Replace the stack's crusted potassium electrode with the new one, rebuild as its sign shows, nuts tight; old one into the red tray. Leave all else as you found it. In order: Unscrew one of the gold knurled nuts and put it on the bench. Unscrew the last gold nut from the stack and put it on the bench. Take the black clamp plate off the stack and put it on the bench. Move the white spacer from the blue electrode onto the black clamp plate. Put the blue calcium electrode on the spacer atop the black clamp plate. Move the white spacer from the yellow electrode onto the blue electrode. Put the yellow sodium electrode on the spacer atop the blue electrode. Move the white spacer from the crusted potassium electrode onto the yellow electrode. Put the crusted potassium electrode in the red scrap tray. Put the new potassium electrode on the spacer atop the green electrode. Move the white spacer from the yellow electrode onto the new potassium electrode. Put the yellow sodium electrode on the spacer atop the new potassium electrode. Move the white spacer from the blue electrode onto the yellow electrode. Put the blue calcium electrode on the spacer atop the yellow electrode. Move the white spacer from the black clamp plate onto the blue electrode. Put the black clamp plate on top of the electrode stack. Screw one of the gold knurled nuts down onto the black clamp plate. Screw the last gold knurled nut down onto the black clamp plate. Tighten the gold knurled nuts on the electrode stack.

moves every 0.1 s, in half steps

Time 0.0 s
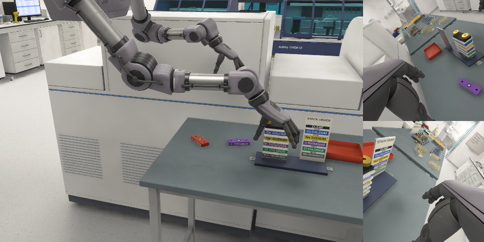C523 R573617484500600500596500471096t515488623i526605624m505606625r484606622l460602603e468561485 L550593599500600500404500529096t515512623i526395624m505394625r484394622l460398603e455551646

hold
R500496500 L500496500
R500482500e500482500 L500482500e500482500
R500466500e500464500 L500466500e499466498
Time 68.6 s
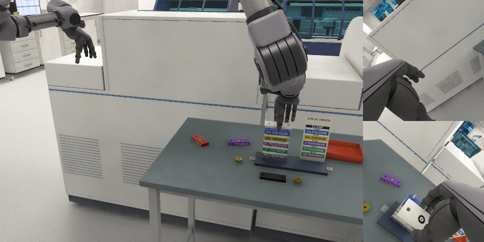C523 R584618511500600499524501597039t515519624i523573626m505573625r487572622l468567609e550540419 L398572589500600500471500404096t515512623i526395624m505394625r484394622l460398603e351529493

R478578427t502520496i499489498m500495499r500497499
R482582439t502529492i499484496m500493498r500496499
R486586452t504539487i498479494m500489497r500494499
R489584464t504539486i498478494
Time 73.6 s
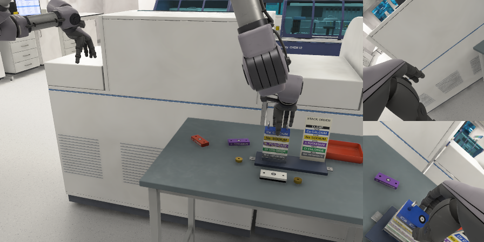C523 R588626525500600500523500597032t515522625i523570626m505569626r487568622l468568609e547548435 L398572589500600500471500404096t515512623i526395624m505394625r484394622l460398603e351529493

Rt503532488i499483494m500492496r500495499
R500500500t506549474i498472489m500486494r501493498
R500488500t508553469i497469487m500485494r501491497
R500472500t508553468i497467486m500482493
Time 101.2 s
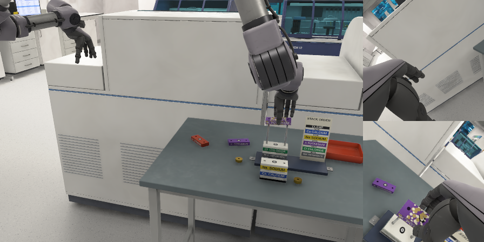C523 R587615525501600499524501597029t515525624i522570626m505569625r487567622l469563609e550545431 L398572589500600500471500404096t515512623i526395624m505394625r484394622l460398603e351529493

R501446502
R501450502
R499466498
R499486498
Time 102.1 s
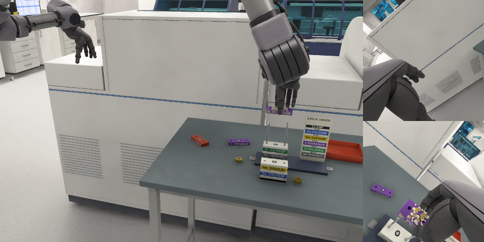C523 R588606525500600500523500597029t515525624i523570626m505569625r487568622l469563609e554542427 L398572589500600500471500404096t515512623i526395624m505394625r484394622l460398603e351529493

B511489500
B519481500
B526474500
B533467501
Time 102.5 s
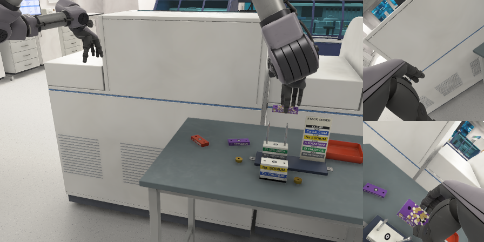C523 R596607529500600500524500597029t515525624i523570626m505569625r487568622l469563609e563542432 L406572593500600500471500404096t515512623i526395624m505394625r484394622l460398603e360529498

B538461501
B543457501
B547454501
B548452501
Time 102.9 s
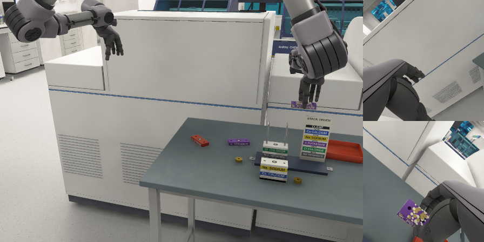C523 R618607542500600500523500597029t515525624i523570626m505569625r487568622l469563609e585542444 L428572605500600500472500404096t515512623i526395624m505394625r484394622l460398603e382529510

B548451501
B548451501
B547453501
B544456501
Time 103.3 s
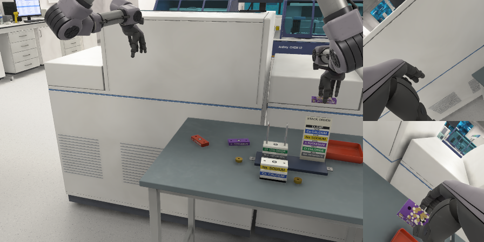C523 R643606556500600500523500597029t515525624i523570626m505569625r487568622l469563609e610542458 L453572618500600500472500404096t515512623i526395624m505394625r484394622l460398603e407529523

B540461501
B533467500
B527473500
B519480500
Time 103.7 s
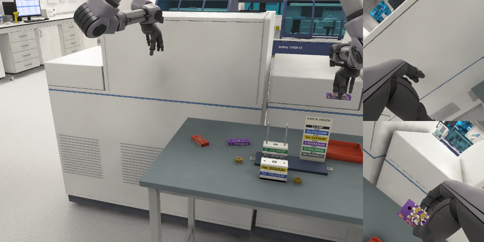C523 R661606566500600500523500597029t515525624i523570626m505569625r487568622l469563609e628542468 L471572628500600500472500404096t515512623i526395624m505394625r484394622l460398603e425529533

B512489501
hold
hold
hold
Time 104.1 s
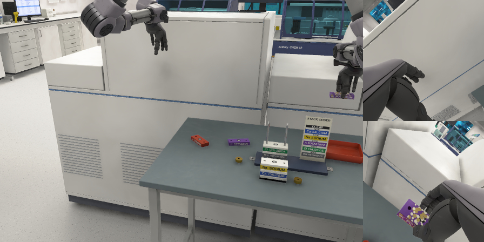C523 R664607568500600500523500597029t515525624i523570626m505569625r487568622l469563609e632542470 L474572630500600500472500404096t515512623i526395624m505394625r484394622l460398603e428529535

hold
hold
R498508494500492500500
R496522483500480500500
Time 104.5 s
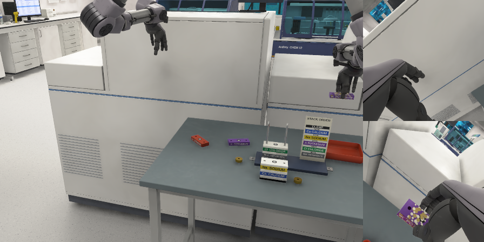C523 R664607568500600500521500598029t515525624i523570626m505569625r487568622l469563609e632542470 L474572630500600500472500404096t515512623i526395624m505394625r484394622l460398603e428529534

R494542467500460500500
R492558454500442500500
R491574442500428500500
R490580436498422501500
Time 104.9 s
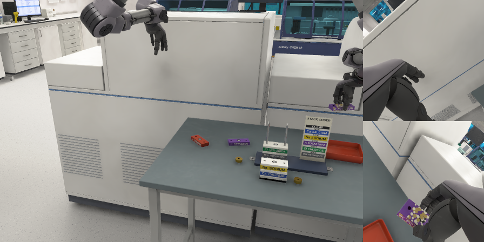C523 R662619559501600499483501599029t515525624i523570626m505569625r487568622l469563609e638538468 L474572630500600500472500404096t515512623i526395624m505394625r484394622l460398603e428529534

R487586433498416501500
R486588432501412502500
R486586434501414502500
R487576443500426503500
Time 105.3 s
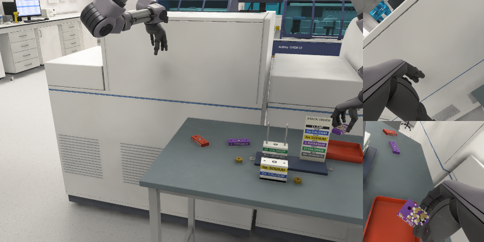C523 R660637545501600500430501571029t515525624i523570626m505569625r487568622l469563609e640540478 L474572630500600500472500404096t515512623i526395624m505394625r484394622l460398603e428529534

R490560461500448503500
R493544480500472503500
R497526492498488501500
hold
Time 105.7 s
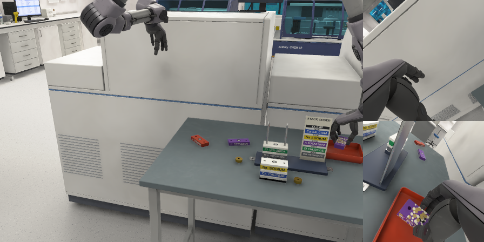C523 R658647540500600500414499552029t515525624i523570626m505569625r487568622l469563609e638544489 L474572630500600500472500404096t515512623i526395624m505394625r484394622l460398603e428529534

Rt507552470r501490496
hold
hold
R500508500r501491497
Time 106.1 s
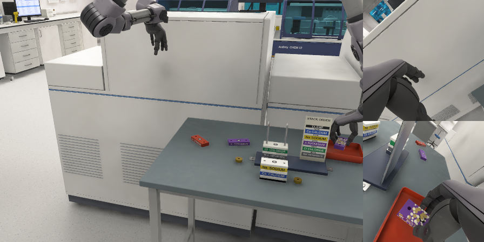C523 R658647539500600500414500551029t515525624i522570626m505569625r487568621l469563609e638544490 L474572630500600500472500404096t515512623i526395624m505394625r484394622l460398603e428529534

R500522500
R501534502
R501540502499502498500
R500534500
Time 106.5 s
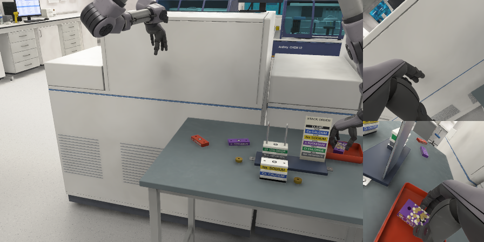C523 R658653540500600500414500552029t515525624i522570626m505569625r487568621l469563609e637546498 L474572630500600500472500404096t515512623i526395624m505394625r484394622l460398603e428529534

R499524498500500500500
R500512500
hold
hold
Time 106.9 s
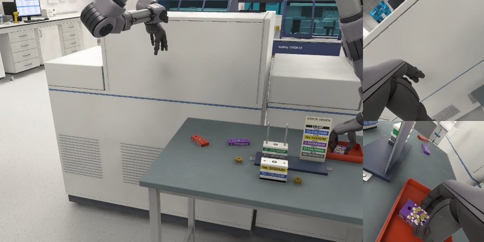C523 R658657539500600500414500552029t515525624i522570626m505569625r487568621l469563609e638545505 L474572630500600500472500404096t515512623i526395624m505394625r484394622l460398603e428529534

Rt506550474i497470488m500483494r500492497
Rt502524493i499486497m500492498r500496499
Rt501500500i500500501m500499500r500499500
Rt501500500i500501500m500501500r500501500l500501500
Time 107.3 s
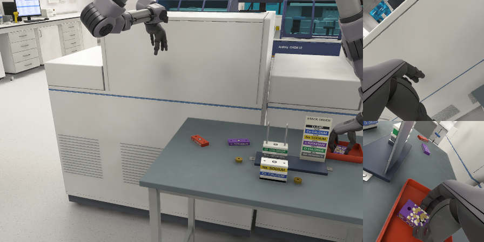C523 R658656540500600500414500552032t515523625i523571626m505570626r487568622l469563609e638545505 L474572630500600500472500404096t515512623i526395624m505394625r484394622l460398603e428529534

Rt500500499
Rt500501499i500501499m500501499r500501500l500502500
R500486500t500500499i500502500m500502500r500502500l499503500
R500468500t500496500i501505500m500506500r500505500l499507500
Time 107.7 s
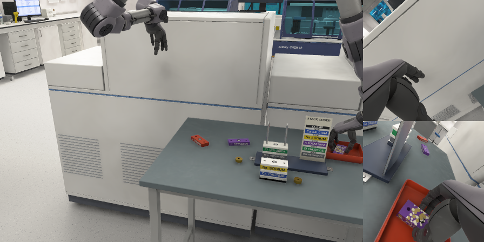C523 R658654540500600500414500552036t515522624i523573626m505572626r487571622l468566609e637546503 L474572630500600500472500404096t515512623i526395624m505394625r484394622l460398603e428529534

R500444497t500492500i501508500m500508500r499508500l498512500
R500430500t500491501i501509500m500509500r499510500l497513500
R500420500t500491501i501509500m500510500r499511500
R500418500t500495500m500506500r499507500l498508500
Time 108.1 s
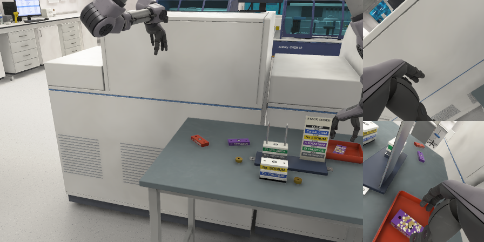C523 R658640540500600500414501552058t515511625i524584626m505584626r486583622l465580609e639543484 L474572630500600500472500404096t515512623i526395624m505394625r484394622l460398603e428529535

R500418500i500502500m500502500r500502500l499505500
R500420500i500499500m500499500
R500420500i500498500
R500418500
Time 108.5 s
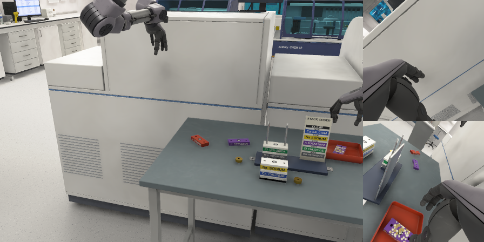C523 R658623539500600500414501552058t515510624i524584626m505584626r486584622l464584609e647533471 L474572630500600500472500404096t515512623i526395624m505394625r484394622l460398603e428529535

R503420500
R500424500
R500438500
R500456500
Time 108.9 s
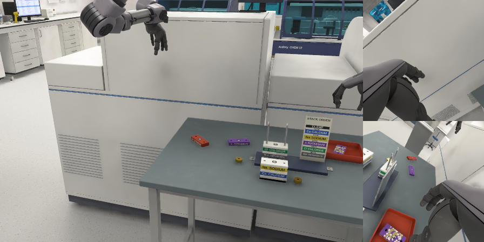C523 R658608539500600500414501552058t515510624i524584626m505584626r486584622l464584609e658519465 L474572630500600500472500404096t515512623i526395624m505394625r484394622l460398603e428529535

R500476500
hold
hold
hold
B499501500
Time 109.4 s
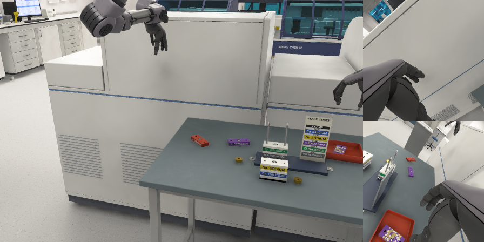C523 R658606540500600500414500552058t515510624i524584626m505584626r486584622l464584609e660515464 L474572630500600500472500404096t515512623i526395624m505394625r484394622l460398603e428529534

B496505500
B489513500
B481522500
B473531500
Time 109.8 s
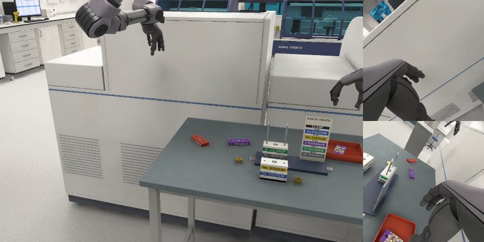C523 R652606537500600500414500552058t515510624i524584626m505584626r486584622l464584609e655515462 L468572628500600500472500404096t515512623i526395624m505394625r484394622l460398603e423529532

B467538500
B461544500
B457548500
B455551500
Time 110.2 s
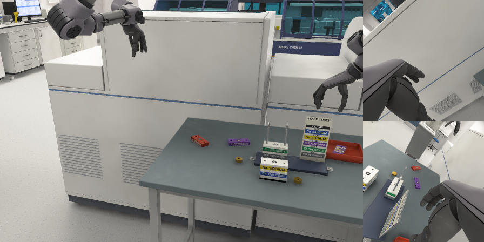C523 R631606527500600500414500552058t515510624i524584626m505584626r486584622l464584609e633515452 L447572617500600500472500404096t515512623i526395624m505394625r484394622l460398603e401529522

B456551500
B456550500
B460546500
B464541500
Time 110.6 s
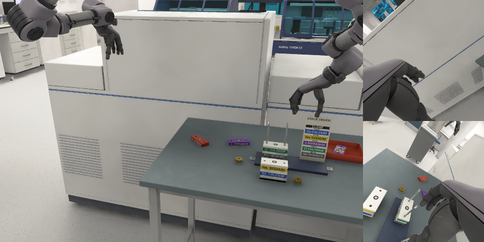C523 R606606515500600500414500552058t515510624i524584626m505584626r486584622l464584609e609515440 L422572606500600500472500404096t515512623i526395624m505394625r484394622l460398603e376529510

B469536500
B476527500
B483519500
B491510500
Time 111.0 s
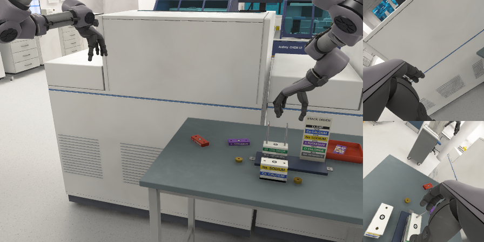C523 R591606508500600500414500552058t515510624i524584626m505584626r486584622l464584609e594515433 L407572599500600500472500404096t515512623i526395624m505394625r484394622l460398603e361529503

hold
hold
hold
hold
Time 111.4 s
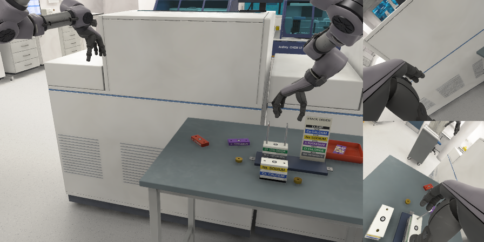C523 R590606508500600500414500552058t515510624i524584626m505584626r486584622l464584609e593515433 L406572598500600500472500404096t515512623i526395624m505394625r484394622l460398603e361529503

hold
R500506500 L500506500
R500518500e500518500 L500518500e500518500
R500536500e500534500 L500536500e500536500
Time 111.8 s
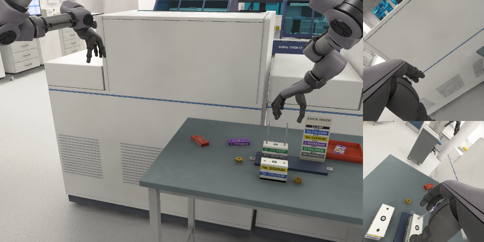C523 R590609508500600500414500552058t515510624i524584626m505584626r486584622l464584609e592517433 L406575599500600500472500404096t515512623i526395624m505394625r484394622l460398603e361531502

R500550500e497550500 L500550500e502550499
R500554500e491556501 L500554500e508552497
R500552500e494554502 L500552500e506552498
R500542500e500544500 L500542500e500544500
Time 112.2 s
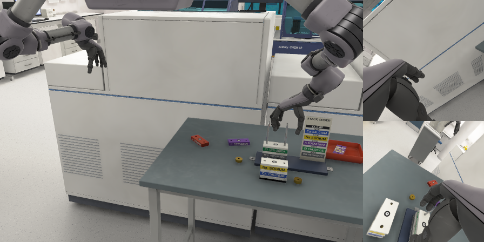C523 R590620508500600500414500552058t515510624i524584626m505584626r486584622l464584609e591528433 L406586598500600500472500404096t515512623i526395624m505394625r484394622l460398603e362542502

R501534502e506532498 L500534500e494536502
R500522500e513518498 L500522500e487524506
hold
hold
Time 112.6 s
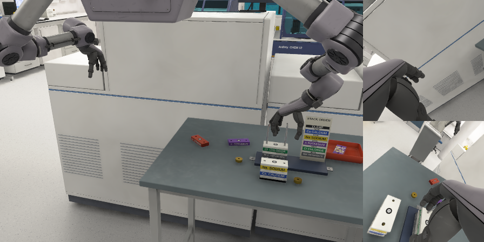C523 R590624508500600500414500552058t515510624i524584626m505584626r486584622l464584609e593532433 L406589599500600500472500404096t515512623i526395624m505394625r484394622l460398603e360547503

hold
hold
hold
R498488501t500496501i500503500m500503500r500504500l499503500
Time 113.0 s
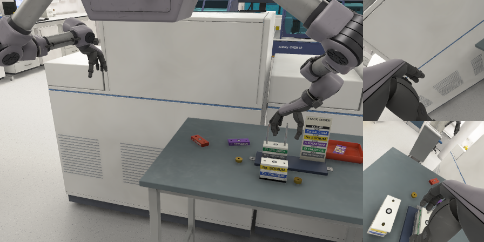C523 R590624508500600500414500552059t515510624i524584626m505584626r486584622l464584609e593532433 L406589598500600500472500404096t515512623i526395624m505394625r484394622l460398603e360547503

R498472504500502500500t500494501i501506500m500505500r499506500l499506500
R494452516500508500500t500495500
R486442532500514500500
R469452556500526500500
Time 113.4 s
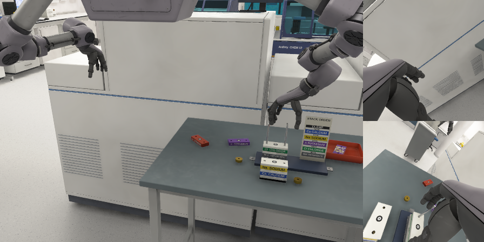C523 R588613512500600499418501558069t515504625i524589626m505589626r485589622l463590609e600522433 L406589598500600500472500404096t515512623i526395624m505394625r484394622l460398603e360546503

R456474577500536500500 L500500500
R445494592501542502500
R445504599503546500500
R446512601502546499500
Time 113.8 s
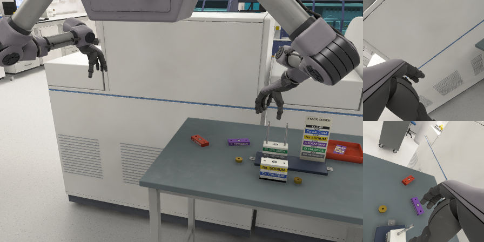C523 R578612532500600500440500580070t515504624i524589626m505589626r485590622l463590609e584543434 L406589598500600500472500404096t515512623i526395624m505394625r484394622l460398603e361547503

R448518600502546499500
R449526592500544500500
R453536587499542498500
R455548578499536498500
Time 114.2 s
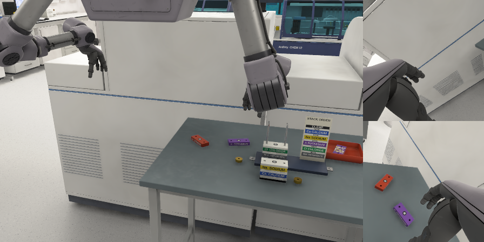C523 R568618551499600500467500595070t515504624i524589626m505589626r485590622l463590609e554567451 L406589598500600500472500404096t515512623i526395624m505394625r484394622l460398603e361547503

R461558569499530498500
R469568556502526499500
R473574546502522499500
R480580531500516497500
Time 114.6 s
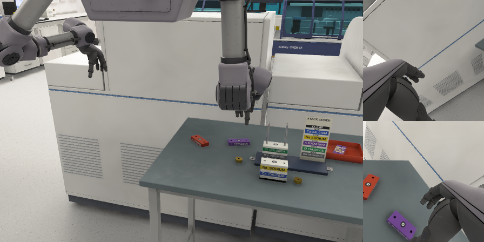C523 R562632562499600500485500599070t515504624i524589626m505589626r485590622l463590609e535573465 L406589598500600500472500404096t515512623i526395624m505394625r484394622l460398603e361547503

R486582522499510498500
R490580514500506500500
R494574509502504499500
R498556504
